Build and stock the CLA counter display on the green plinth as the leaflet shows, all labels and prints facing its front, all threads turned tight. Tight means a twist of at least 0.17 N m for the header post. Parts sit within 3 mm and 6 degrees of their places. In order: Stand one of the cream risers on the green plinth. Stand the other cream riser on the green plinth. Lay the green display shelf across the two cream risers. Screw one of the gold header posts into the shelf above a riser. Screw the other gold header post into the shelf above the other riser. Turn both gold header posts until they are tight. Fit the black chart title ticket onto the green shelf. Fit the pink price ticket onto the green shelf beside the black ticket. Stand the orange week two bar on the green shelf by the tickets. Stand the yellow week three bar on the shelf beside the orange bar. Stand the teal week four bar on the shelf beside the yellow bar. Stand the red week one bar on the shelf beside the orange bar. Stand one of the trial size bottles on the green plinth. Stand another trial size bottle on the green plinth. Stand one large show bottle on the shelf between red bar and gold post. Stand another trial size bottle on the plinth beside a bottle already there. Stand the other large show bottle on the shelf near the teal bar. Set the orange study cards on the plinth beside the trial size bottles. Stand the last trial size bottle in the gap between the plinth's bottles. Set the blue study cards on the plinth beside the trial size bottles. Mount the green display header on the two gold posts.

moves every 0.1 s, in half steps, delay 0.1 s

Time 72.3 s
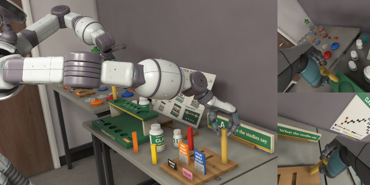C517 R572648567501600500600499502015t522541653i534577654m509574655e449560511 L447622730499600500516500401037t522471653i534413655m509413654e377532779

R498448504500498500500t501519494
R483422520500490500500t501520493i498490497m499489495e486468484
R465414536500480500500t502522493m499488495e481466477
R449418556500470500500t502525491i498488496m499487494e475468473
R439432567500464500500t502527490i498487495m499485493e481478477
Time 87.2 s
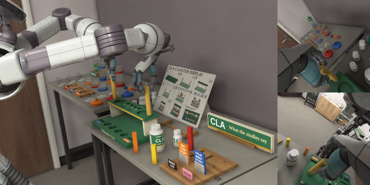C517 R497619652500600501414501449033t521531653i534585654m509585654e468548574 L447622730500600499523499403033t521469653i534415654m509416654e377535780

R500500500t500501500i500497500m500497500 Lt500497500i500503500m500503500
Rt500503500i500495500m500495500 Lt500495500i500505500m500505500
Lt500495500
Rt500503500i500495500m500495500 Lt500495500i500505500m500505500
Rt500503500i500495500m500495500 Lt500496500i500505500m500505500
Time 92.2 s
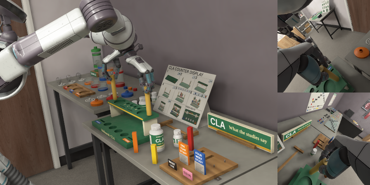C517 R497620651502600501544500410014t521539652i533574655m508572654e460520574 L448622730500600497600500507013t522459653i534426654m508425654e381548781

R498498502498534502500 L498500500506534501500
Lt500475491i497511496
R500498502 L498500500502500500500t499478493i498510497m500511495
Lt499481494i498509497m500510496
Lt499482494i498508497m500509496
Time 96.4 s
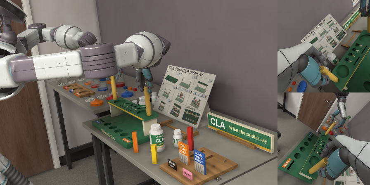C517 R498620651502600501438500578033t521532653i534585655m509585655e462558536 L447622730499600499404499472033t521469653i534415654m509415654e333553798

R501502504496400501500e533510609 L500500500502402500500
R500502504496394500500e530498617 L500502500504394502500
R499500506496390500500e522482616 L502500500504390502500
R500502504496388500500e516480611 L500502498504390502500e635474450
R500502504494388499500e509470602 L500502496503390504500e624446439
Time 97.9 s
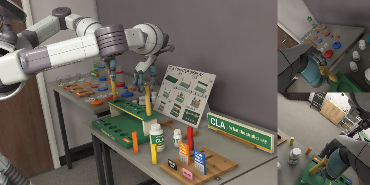C517 R497620652500600500419500441030t522533653i534583655m509583655e468548575 L447622730500600499523500403030t521467653i534417655m509417654e378534779

Rt500504500i500494500m500495500 Lt500496500i500505500m500505500
Rt500504500i500494500m500495500 Lt500496500i500505500m500505500
Ri500494500m500495500 Li500505500m500505500
Rt500504500i500494500m500499500 Lt500499500i500505500m500505500
Rt500499500i499494500 Lt500501500i500505500m500499500
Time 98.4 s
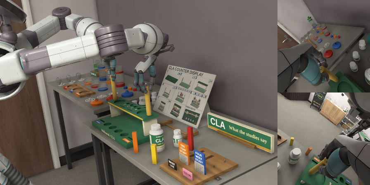C517 R497620652500600500419500441018t522537653i534574655m509577655e468548575 L447622730500600500523500403019t521463653i534425655m509424655e378534779

Rt500501499i499499499m500498499 L500500500i500503500
Rt501511497i499495498m499493497 Lt501488497i499504498m499506498
Rt502520495i499493497m499490496 Lt502478494i498507497m499511496
Rt502521494i498491497m499489496 Lt501485496i499505498m499507498
R500500500500506500500i498491497 L500500500500506500500t501484496i499507498m500507497
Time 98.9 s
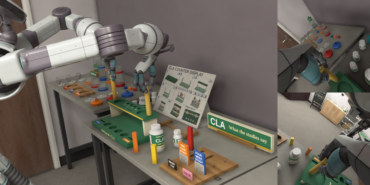C517 R497620652500600500419500441014t522540653i534572654m509576654e468548575 L447622730499600499523500403016t522461653i534426654m509425654e378534779

R500500500500542500500i498490497m499488496 L500500500500542500500t502482494i498508497m500509496e472492513
R500500498500580500500t502520493e499508456 L500500500500582500500t502480494i498509497m500510496
R502500496500602500500t502522493i498490496m499488495 L498500500500604500500t502479493i498510496m499510496
R502500496502608500500t502525491i498488495m500487494e493506414 L498500500500610498500t501476492i498511496m499511495e391520553
R502500498502610500500t502527490i497487495m500485493 L500500500498610498500t502474491i498513496m499513495
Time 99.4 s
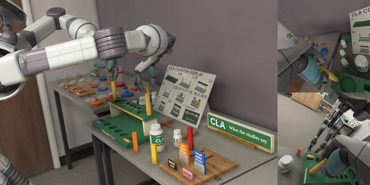C517 R498620652501600500400501502013t522540653i534571654m509576654e468550564 L447622730498600500458499409015t522461653i533426654m509425654e362535787

R500500496502608500500e481492393 L500500500498610498500t502473490i498513495m499513494e369538552
R499500496504602500500 L498500502498604498500
R500500496504598500500t503527490e471482396 L496500501498600498500e383548534
R500500498504590500500 L498500502496592498500
R500500498504582500500e467472421 L502498502496582498500e424532515
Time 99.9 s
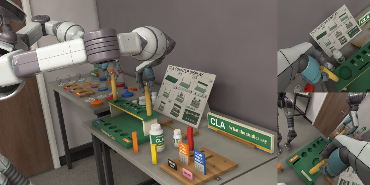C517 R498620651501600499438501578013t521540653i533571654m510575654e462546540 L447622730498600501403499476014t522460653i534426654m508425654e335545796

R500500498504576500500 L502500502496576498500
R500500498502572498500e468456446 L502500502496572500500
R498500498502568498500 L500498502496570500500
R498500498502566498500e469434472 L502498502498568500500e487524504
R498500500502564498500 L502498502498564498500
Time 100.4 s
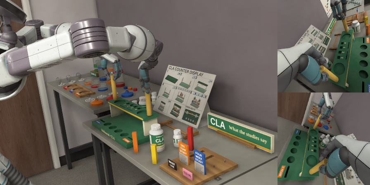C517 R498620651501600499501501600013t521540653i533571654m510576654e454535528 L447622730500600501410499544014t522460653i534426654m508425654e327550798

R500500500502560498500e468400512 L502500500498560500500e513530506
R498500502500558500500 L502498500498558500500e518534502
R498500500500556500500 L500500500498558502500t500473490
R498500500500550498500e465386570 L502498502498552502500
R498500498500542498500e476432545 L502498500498542502500
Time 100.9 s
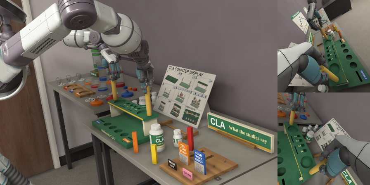C517 R498620651501600500545499590013t521540653i533571654m510576654e446507539 L447622730500600500438500579014t522460653i534426654m508425654e332555798

R498500498500536500500e489470523 L502498498498536500500
R499500496498532500500e497490510 L502498496500534500500
R500500498498532500500e502504498 L500498498500534500500
R500500502500534498500e510524485 L500498500500534502500
R500500502500542498500e519548474 L500500502500542502500
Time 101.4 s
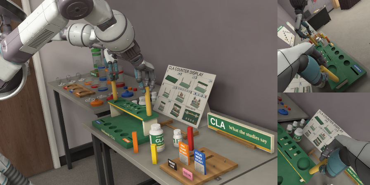C517 R498620651501600500569499572013t521540653i533571654m510576654e446505540 L447622730500600500465501594014t522460653i534426654m508425654e339556797

R498500502500562498500e532574472 L502500500502562502500
R500500500500582500500e539574495 L502500498502582500500
R502500500500596500500 L502500498500596502500
R500500502498602500500e527496588 L502500500500604502500e605498467
R497500506498606500500e529496604 L500500502502608502500
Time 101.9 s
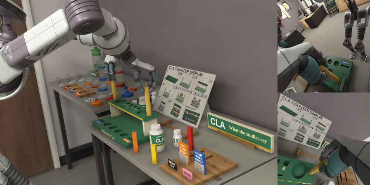C517 R498620650501600501600499509013t521540653i533571654m510576655e453517544 L448622730501600499535501594014t522460653i534426654m508425654e358556792

R497498508498608500500e535518605 L500500502502610502500e602478458
R498498504496608500500e531522607 L500500498504610502500e592476455
R500500500496608501500e523514610 L502500496504610502500e582478456
R500500502498608502500 L500500498504610500500e570470458
R498500504498602502500e510510594 L500500500504604500500e556448459
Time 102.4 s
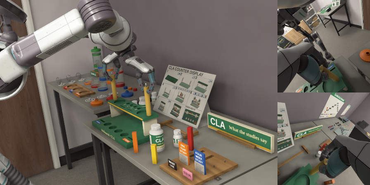C517 R498620651502600502558501419013t521540653i533571654m510576654e460521568 L448623730500600497599500515014t522460653i534427654m508425654e379551783

R496498503496568501500 L498498500504570500500e534450470
R496498503496530501500 L498498500504530500500
hold
L498500500
hold
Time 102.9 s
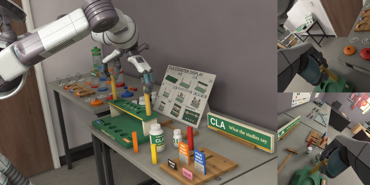C517 R497620652501600500539499408013t521540653i533571654m510576655e461521577 L447622730500600499600500493014t522460653i534426654m508425654e383545779

hold
R500498500500502500500t501515496i499493498m499492497 L500498500500504500500t500485496i498508498m500508497
R500498500500506500500t500501500i500499500m500499500 L500498500500508500500t500499500i500501500m500501500
R500500500500508500500t500499500i500501500m500501500 L500500500500508500500t500501500i500499500m500499500
R498500500500510502500 L500500500500508500500
R498500498500508502500t500500499i499501499m500500499 L500500500500508500500t500500499i500499499m500499499
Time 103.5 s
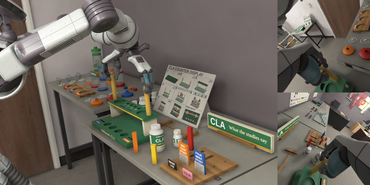C517 R497620652501600500536499407017t521538653i534573655m509577655e461522578 L448622730500600499599500488018t522463653i534425655m508424655e383545779

R500500498500500500500t501500500i499501500m500501500 L500500500500500500500m500499500
R500500498500462500500t501496500i500505500m500504500e493484477 L498500500502462500500t500504500i500496500m500495500e491504507
R498500498500420500500t501492500i500512500m500508500 L498500500502418500500t499507500i500490500m500491500e471504519
R496498498500396500500t500492500i500514500e484472421 L498498500500394500500
R496496498502390498500t500496500i500507500m500503500 L500496500498388498500t500503500i500495500m501497500
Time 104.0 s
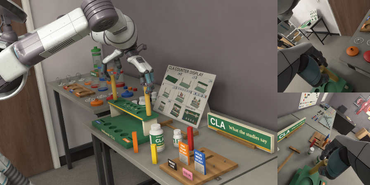C517 R497620652500600499564499423030t522532653i533582654m509583655e459518569 L448623730499600500598500522030t521468653i534418654m508417654e379546781

R496498498502390498500t500501500i500501500e482492389 L500498500498388498500e424514543
R497502496502390500500i500498500 L500500502498388500500i500501501
R500498498502388500500e475514376 L500496500496388500500e398508540
R500498496502390500500 L500498500496390498500
R500498496504398500500e473522394 L498498500496396498500e395506535
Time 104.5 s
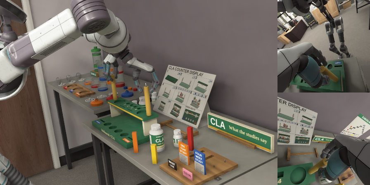C517 R498620651501600498600499509033t522531653i533585654m509585655e454519542 L448622730499600501536499593034t521469653i534415655m509415654e358548792

R499500496504406500500e476520418 L498500500496404498500
R502498498504418500500e476498447 L500498500498416498500
R502500498504432500500 L500498500498432498500
R504500500504442500500 L500500502498442498500
R504500500502446502500e501532472 L500500502499446496500
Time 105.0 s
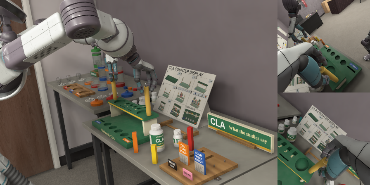C517 R497620650502600499568500573033t522531653i533585654m509585655e450521529 L447622730499600500464499593033t521469653i534416655m509415654e339549796

R504498500502446500500e510568465 L500498500499446496500
R502498500502444500500e515598458 L500498498498444498500
R502502498502444502500e519614464 L500500496500444500500e463494503
R504500499502444502500e519610478 L500498498500444498500
R504500499502442502500 L500498500500442498500e473508503
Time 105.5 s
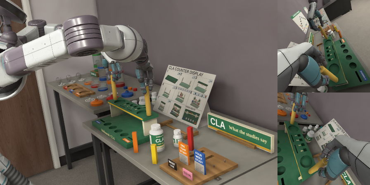C517 R498620651502600499526500597033t522531653i533585654m509585655e453543522 L448622730499600500424499565033t521469653i534416655m509415654e329548797

R502502500500438502500 L498502500500438498500e479528505
R501498504500436500500 L500500502500436498500e487534506
R500502504500434502500 L500502502500434498500e501532506
R502502502500432502500 L500500500502430500500
R504502500500428502500 L500500498502428500500
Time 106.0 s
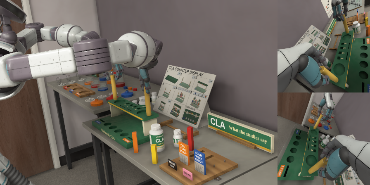C517 R498620651502600500471500596033t522531653i533585654m509585655e459555528 L447622730499600499401499515033t521469653i534416655m509415654e327554798

R502502500500426502500e530526568 L502498498502424498500
R502502502498418502500 L500502500502416498500
R501500506498408500500e531510594 L500500500502408500500
R499502506496400500500 L502502500502400502500e618466474
R501500506496394500500e526488616 L502500500504394502500
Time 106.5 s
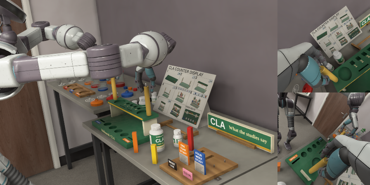C517 R498620651501600502415500552033t522531653i533585654m509585655e466560548 L447622730500600498417499445033t521469653i534416655m509415654e345549795

R501500504496390500500e520482615 L502500498504390502500
R500500504496390500500e513478604 L500500498504388502500
R496502503496390500500e506450597 L500502498503390504500e623452439
R495500505496392500500e498428584 L498500498503392504500e607424431
R498494502496424498500 L500492500503424504500e569428444
